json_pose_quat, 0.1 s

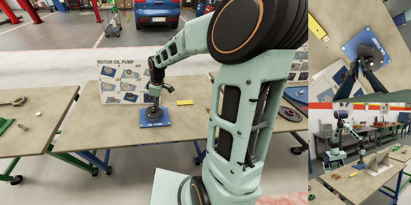R 434 230 82, 0 0 -100, -100 8 0, 9. Base. Head 12 48. Camera -3 152 601, 65 14 -74, 21 -98 0
{"arm": {"position": [0.434, 0.230, 0.082], "rotation": [0.001, -0.678, 0.735, 0.002], "gripper": 0.009}, "base": [0.000, 0.000, 0.000], "head": [0.208, 0.837]}

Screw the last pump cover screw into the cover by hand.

{"arm": {"position": [0.434, 0.229, 0.083], "rotation": [-0.001, -0.466, 0.885, -0.002], "gripper": 0.000}, "head": [0.206, 0.836]}
